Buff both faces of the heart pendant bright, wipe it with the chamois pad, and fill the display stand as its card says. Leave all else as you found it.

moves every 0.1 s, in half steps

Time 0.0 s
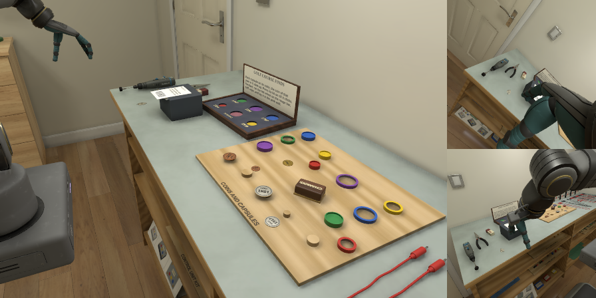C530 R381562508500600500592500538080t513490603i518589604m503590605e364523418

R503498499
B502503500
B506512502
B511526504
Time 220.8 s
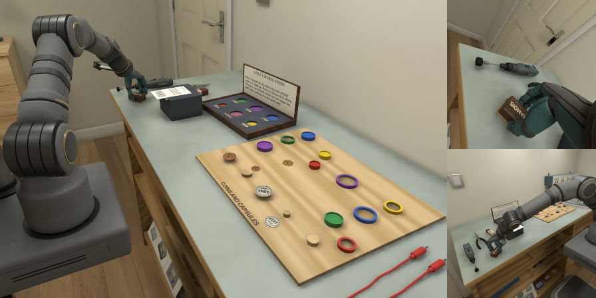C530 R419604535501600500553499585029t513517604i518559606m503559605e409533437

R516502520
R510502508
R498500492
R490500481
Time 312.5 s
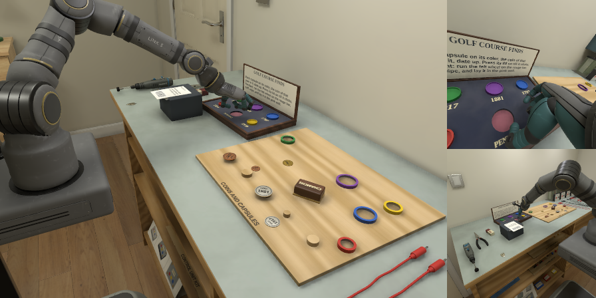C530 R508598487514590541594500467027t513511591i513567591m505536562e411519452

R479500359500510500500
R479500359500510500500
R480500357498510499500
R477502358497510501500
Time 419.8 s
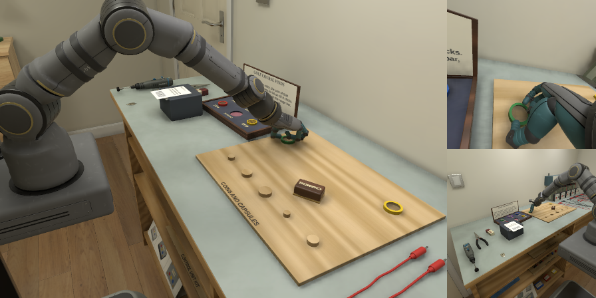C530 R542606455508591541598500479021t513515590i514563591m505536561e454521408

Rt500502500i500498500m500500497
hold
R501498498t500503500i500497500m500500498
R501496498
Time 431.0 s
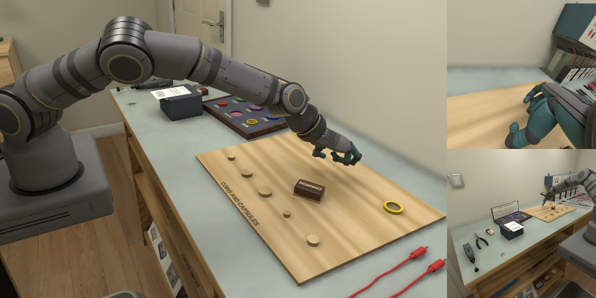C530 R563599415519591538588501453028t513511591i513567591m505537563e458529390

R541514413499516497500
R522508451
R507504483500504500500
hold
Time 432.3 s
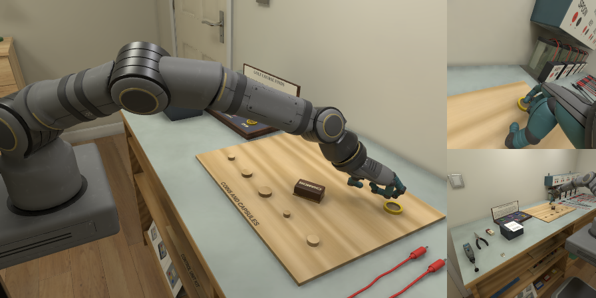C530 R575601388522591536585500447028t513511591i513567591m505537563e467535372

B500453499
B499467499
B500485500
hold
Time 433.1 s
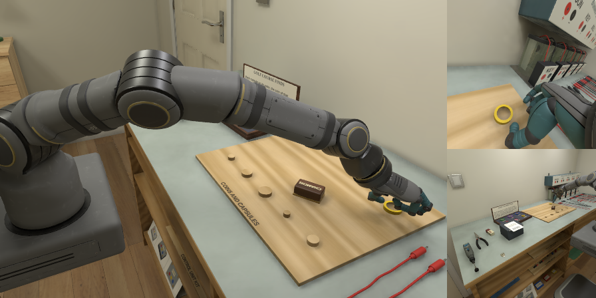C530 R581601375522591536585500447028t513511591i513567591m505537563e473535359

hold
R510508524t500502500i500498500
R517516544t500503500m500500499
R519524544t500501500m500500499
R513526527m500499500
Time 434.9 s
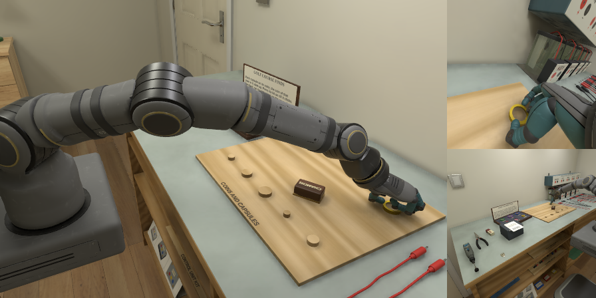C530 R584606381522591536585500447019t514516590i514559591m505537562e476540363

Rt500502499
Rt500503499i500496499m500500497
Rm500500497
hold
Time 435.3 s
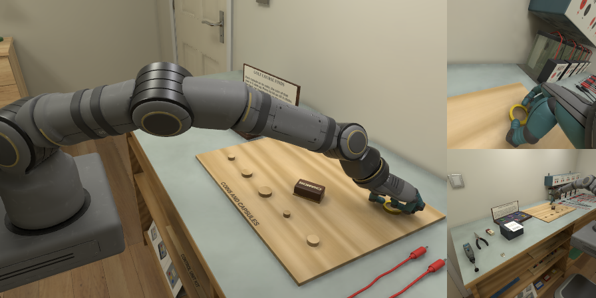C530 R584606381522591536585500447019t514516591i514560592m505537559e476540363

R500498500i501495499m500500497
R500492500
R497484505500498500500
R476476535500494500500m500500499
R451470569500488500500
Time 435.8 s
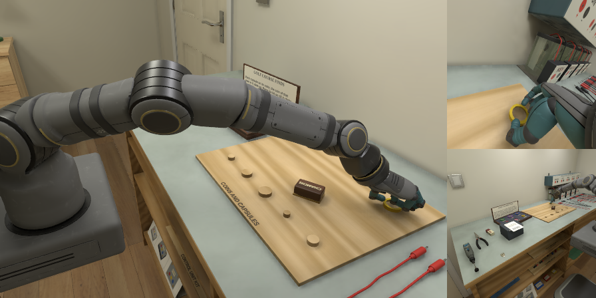C530 R583604382522591536585500448019t514517591i514560592m505537556e476539363

R431474599500484500500m500501499
R419478611500484500500t500503499
R417486616500484500500i501494498e463424555
R417490616500486500500e461434563
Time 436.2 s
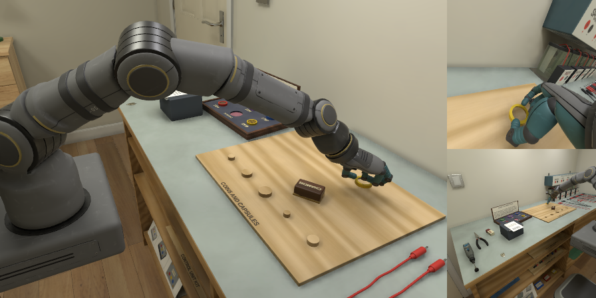C530 R572600399520590538589500455019t514517591i514560592m505538555e470526369

R417490616500486500500e461442568
R417492619501488503500e462452566
R417492619501488503500e461458563
R416494618499488502500
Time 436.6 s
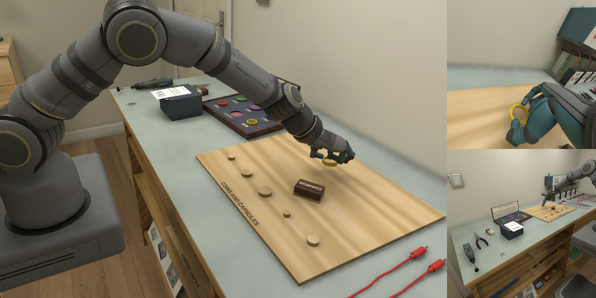C530 R558599418517590539592500461019t514517591i514560592m505538555e464517380

R417494616500488500500
R417496616500488500500
R418496617500488500500
R417498619500488500500
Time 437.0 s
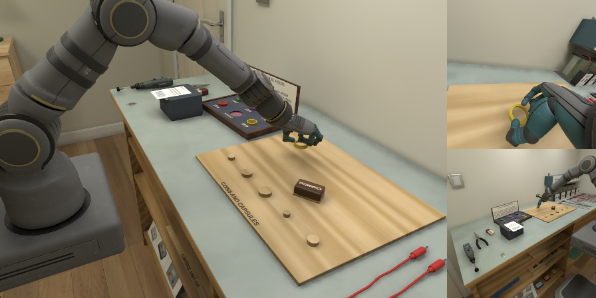C530 R545598437514590540595500468019t514517591i514560592m505538555e458513389

R417498619500486500500
R416498618500486500500
R417498616501486503500
R418500615499484502500
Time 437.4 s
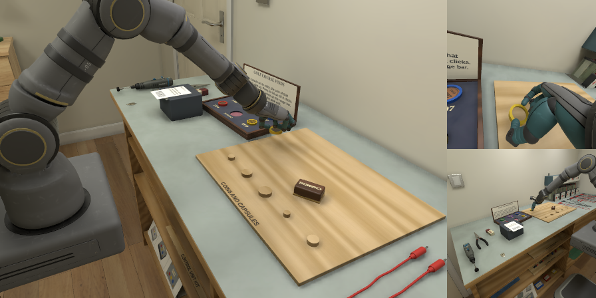C530 R534598453512591541596499474019t514517591i514560592m505538555e454512396

R427504606500482500500
R436504593500480500500
R453506570502482501500
R468506546502486501500
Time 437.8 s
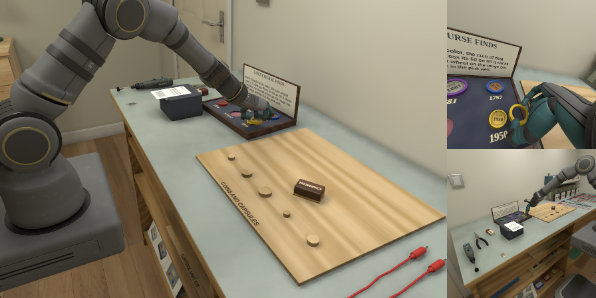C530 R521598471507591542599500484019t514517591i514560592m505538555e453513401

R483504523
hold
hold
hold
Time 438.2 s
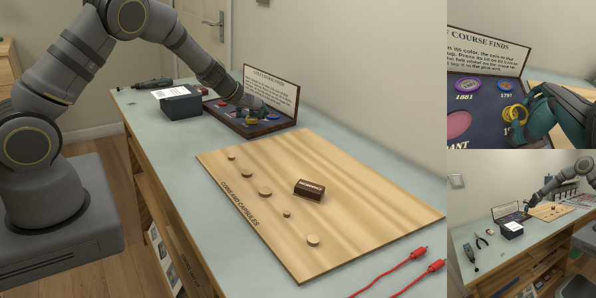C530 R518599474505590542599500488019t514517591i514560592m505538555e453514402

hold
R505504507515500497500
R506508515528500495500
R505512516529500497500
R501512510
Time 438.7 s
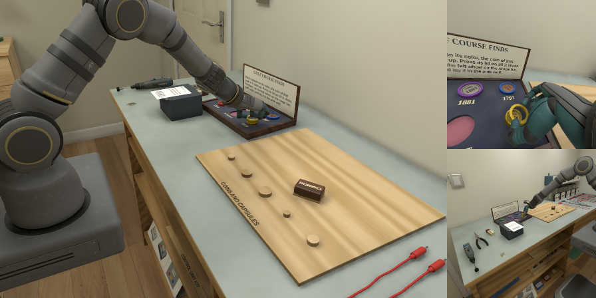C530 R519600477507585551599499488019t514517591i514560592m505538555e452514403

R500510504
R500508500
R500506500
R502504501
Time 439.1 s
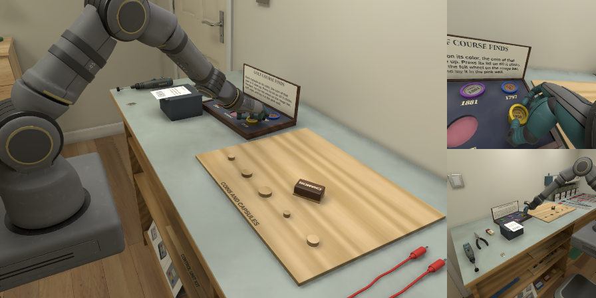C530 R519601477507584554599500488019t514517591i514560592m505538555e452515404

R504502502494500499500e494504511
R503502504488500501500e492506514
R503502504480500503500
R500504504476500503500t499502499i500496498
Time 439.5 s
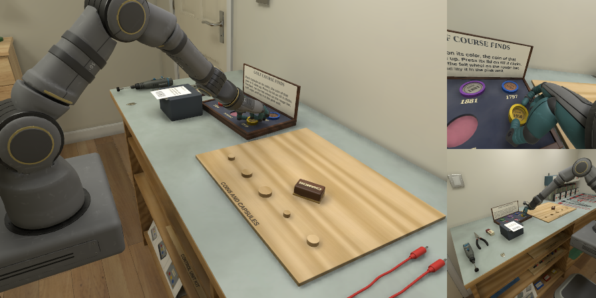C530 R519602478506586550599500488019t514517591i514560592m505538555e451516406

R499504502480500503500t500501500i500499500
R498502499t500499500i500501500
Rt500498500i500502500
Rt500497500
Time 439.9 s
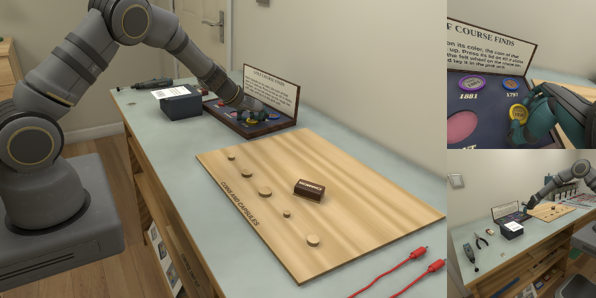C530 R519603478505590543599500488020t514517591i514560592m505538555e453517406

Ri500504500m500500501
Rt500499500m500499504
Rt500501499m500499506
Ri499500499
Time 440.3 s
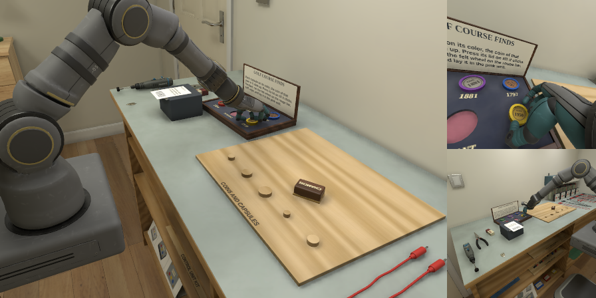C530 R519603478505590542599500488023t514514591i514564592m505537558e453517406

Rm500500504
hold
hold
R501490498
R501484498
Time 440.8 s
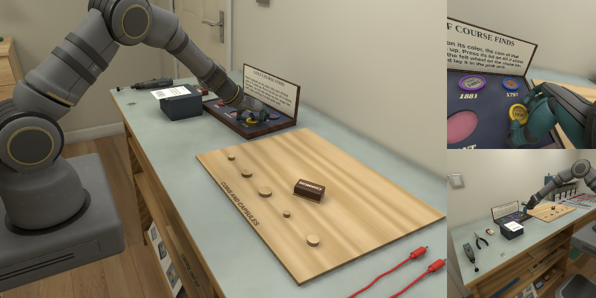C530 R519603478505590542599500488022t514515590i513564591m505537562e453517406

R500484500
R500494500
hold
hold
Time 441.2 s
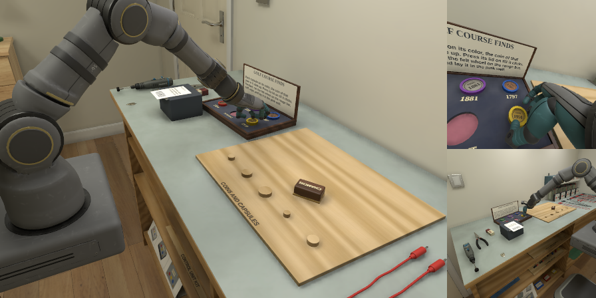C530 R519601478505590542599500488022t514515590i513564591m505537562e452516405

Rt500505500i501495500
Rt500510500i501489500
Rt500503500i500498499
Rt500507498i501493497m500500498
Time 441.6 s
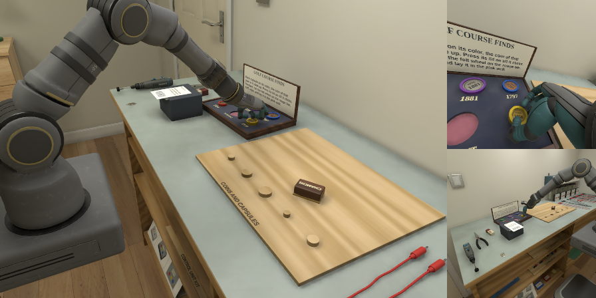C530 R519601478505590542599500488012t514522590i514557591m505537562e452516405

Rt500499500i500497500m500500501
Rt500500501m500500501
Rt501501501i500498502
hold
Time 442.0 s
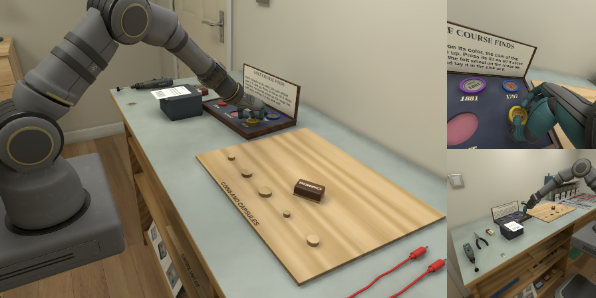C530 R519601478505590542599500488010t514522591i515554591m505537562e452516405

Ri500498499
Rt501508497i502491496m500500498
R501502498t500501500i500500501m499500500
R501508498t500503499i500498500m500500499
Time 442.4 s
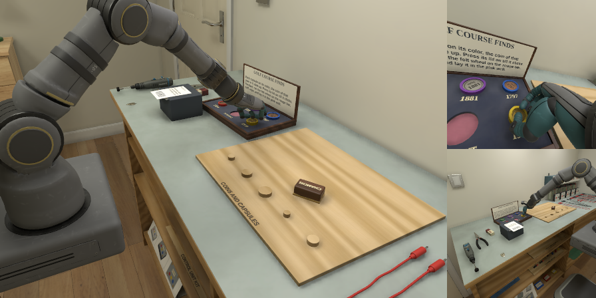C530 R519601478505590542599500488002t515528589i516548590m505537561e452516405

R501516498t499498502i499504502m500500501
R500522500
R500526500
R500534500i500502501
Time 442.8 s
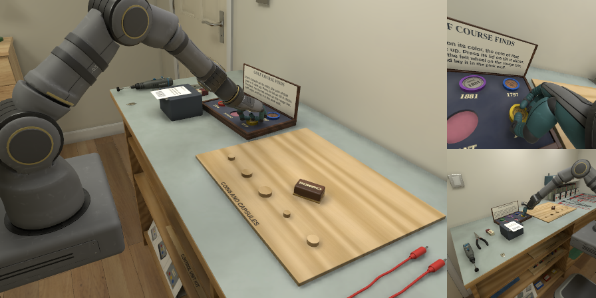C530 R519603478506590543599499488003t515528590i515551591m505537562e453517406

R500538500i499502501
Rt499498502i499503502
R500522500t498497502
R500498500t498497503
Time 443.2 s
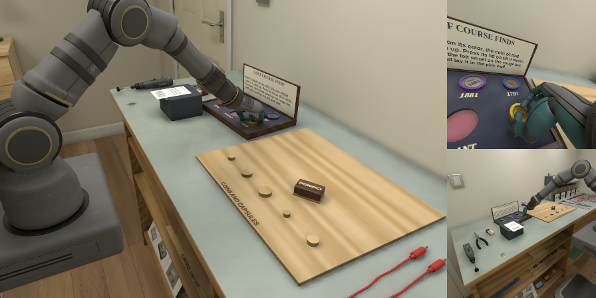C530 R519603478506590543599499488004t516528588i515552590m505537562e453518407

R499476488t496489504i497510503
R497460467t495483502i496517502
R496456457t496483501i497518501
R495468463t499494499i499506499
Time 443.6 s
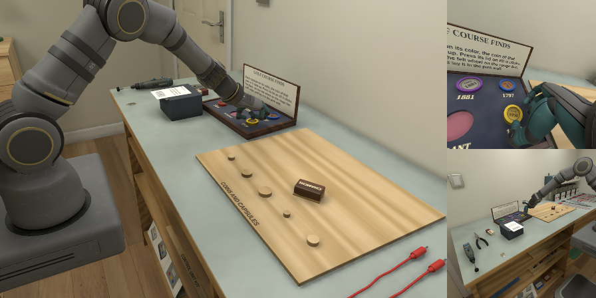C530 R519600476505590542599500488021t512516592i513564592m505537562e451514403

R497484480t502501499i501498499
Ri501495499
hold
Rt500501500
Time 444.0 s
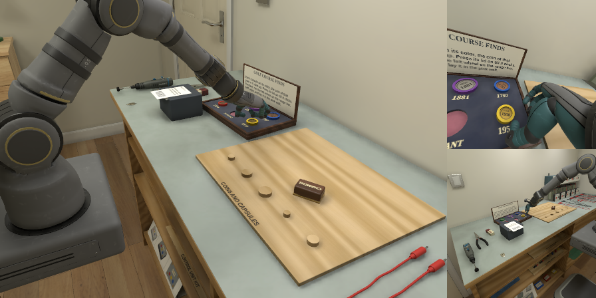C530 R518597472505590542599500488024t514514590i514564591m505537562e450512401

R497498496500502500500i500498500
R480494482500514500500
R456490463500528500500t500507499i501492498m500500498
R432488441500542500500t500502500i500499500m500500501
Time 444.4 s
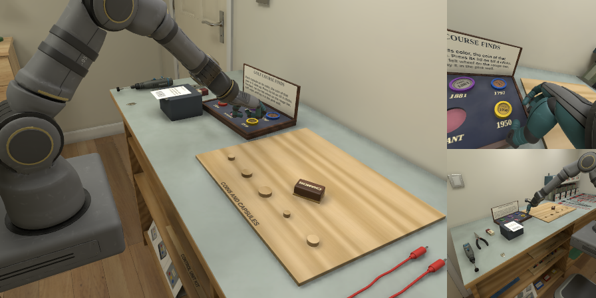C530 R515596469509590542598500480018t513517590i514559590m505537562e448510401

R414492424500548500500t501506499i501495499m500500499
R402498413500550500500t500499500i499503501m500500501
R394502406499550502500
R390506402499548502500
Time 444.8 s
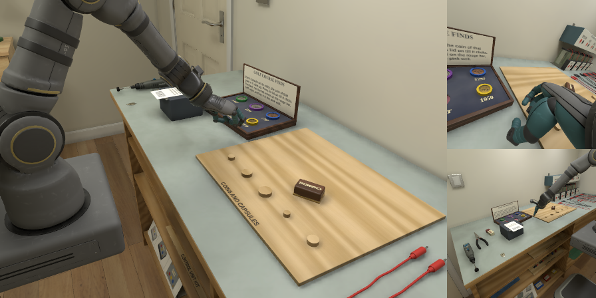C530 R500596456520590539589500454018t513518590i514561591m505537562e438503398

R386508400499548502500
R386512400497546501500
R386514400497548501500
R388518401497548501500
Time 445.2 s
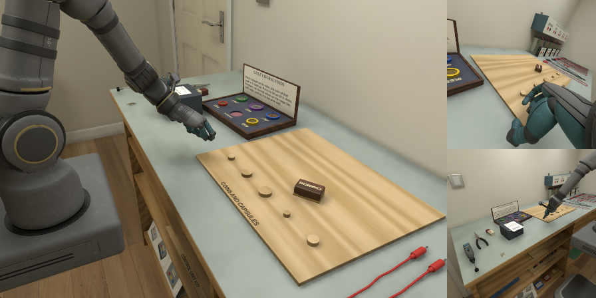C530 R482598440528590532575500433019t513517590i514562591m505537562e429498393

R391520403499550502500
R401522410499552502500
R413524421499554502500
R431528442497554501500
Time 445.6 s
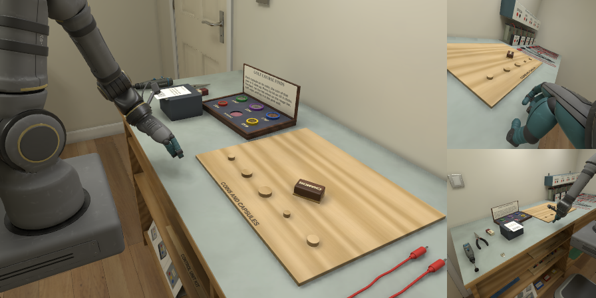C530 R468601427535590525556501417019t513517590i514562591m505537562e424496391

R451528460497550501500
R471522478497538501500
hold
hold
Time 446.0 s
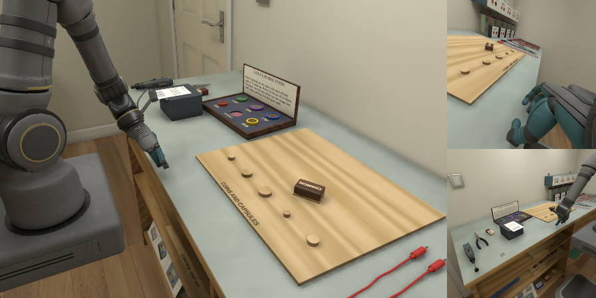C530 R462604422540590515535500407019t513517590i514562591m505537562e426498395

hold
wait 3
R503502499
hold
hold
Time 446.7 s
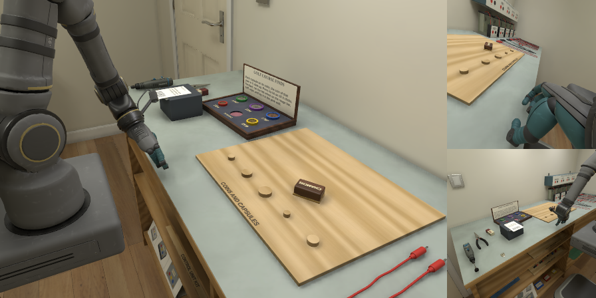C530 R462605422540591514535499406019t513517590i514562591m505537562e426499396

hold
hold
B500502500
B500508500
B500517500
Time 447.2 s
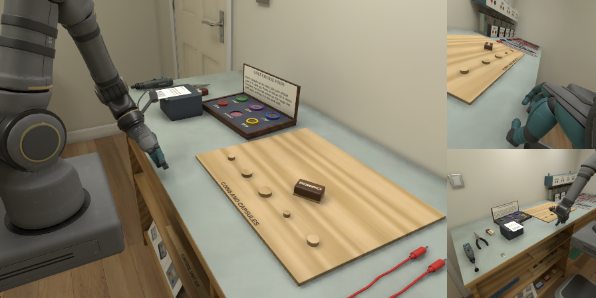C530 R461605422540591515535500406019t513517590i514562591m505537562e426499397

B500527500
B500537500
B500545500
B500552500
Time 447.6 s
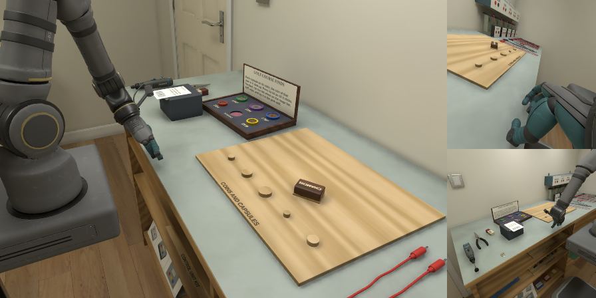C530 R457605432540591515535500406019t513517590i514562591m505537562e420499409

B500559500
B501565500
B501570500
B501573500
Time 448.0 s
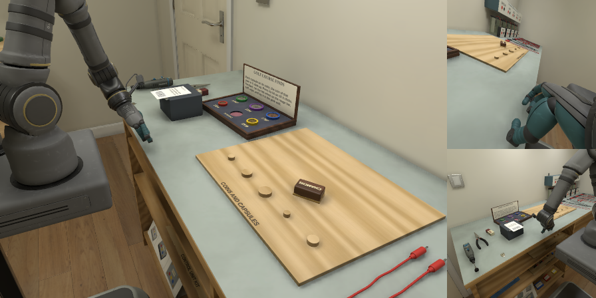C530 R446605454540591515535500406019t513517590i514562591m505537562e409499432

B500575499
B500576499
B500575500
B500574500
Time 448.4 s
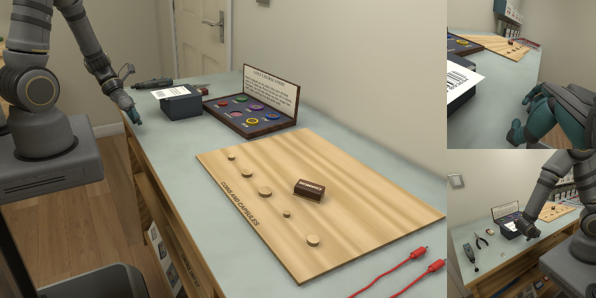C530 R434605482540591514535499406019t513517590i514562591m505537562e396499459

B500571500
B500567500
B500562500
B500556500
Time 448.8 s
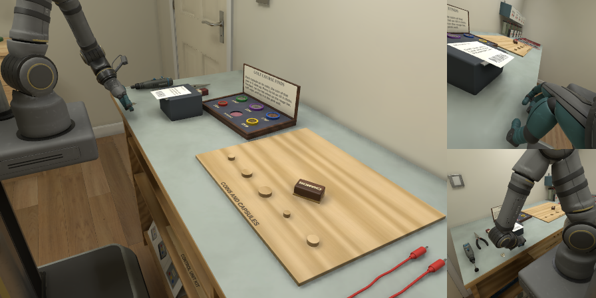C530 R420605510540591514535499406019t513517590i514562591m505537562e385499483

B501549500
B501540500
B500531500
B500522500
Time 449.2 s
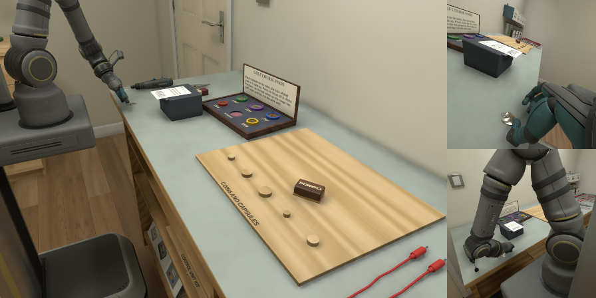C530 R414605524540591514535499406019t513517590i514562591m505537562e377498499

B500513500
hold
hold
hold
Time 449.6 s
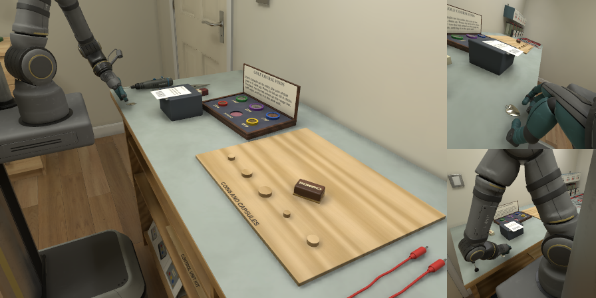C530 R412605528540591514535499406019t513517590i514562591m505537562e376498502

hold
hold
R522510498500502500500
R538518498
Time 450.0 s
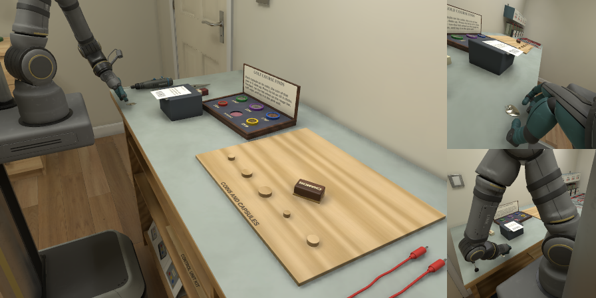C530 R412605528540591514535499406019t513517590i514562591m505537562e376499502

R538524498
R525522500502502501500
R510518499
R503512499
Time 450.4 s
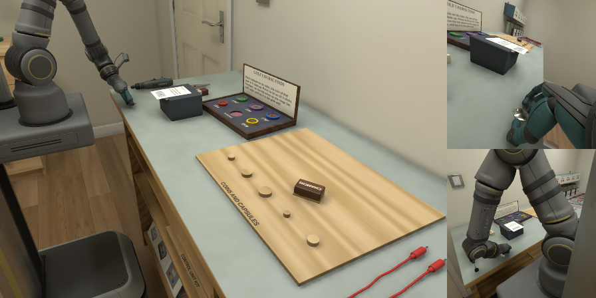C530 R417608528540591514534500406019t513517590i514562591m505537562e380501505

hold
hold
hold
Rt501504500i501495500
hold
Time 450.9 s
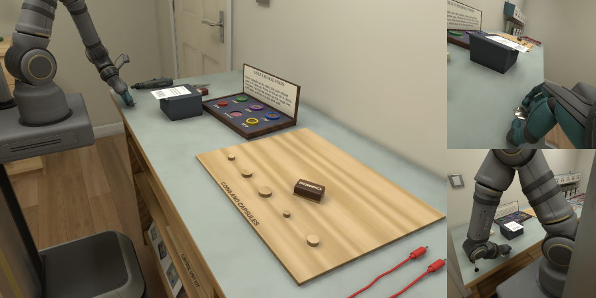C530 R417609528540591514534500406019t513517590i514562591m505537562e380501505

Rt501504500
Ri500495500
Rt500502500
R503500499t500502500
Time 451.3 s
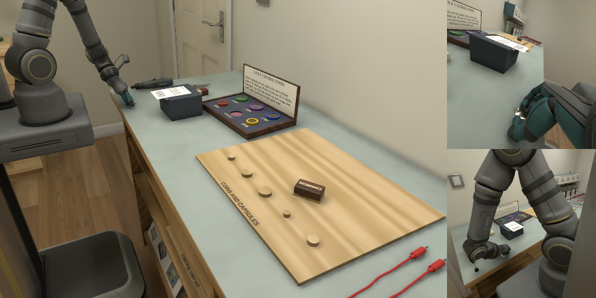C530 R417609528540591514534500406011t514522590i515555591m505537562e380501506

Rt500503500i500498500
Rt500503500
Rt500501500i500498500m500500499
Rt500501499i500497499m500500497
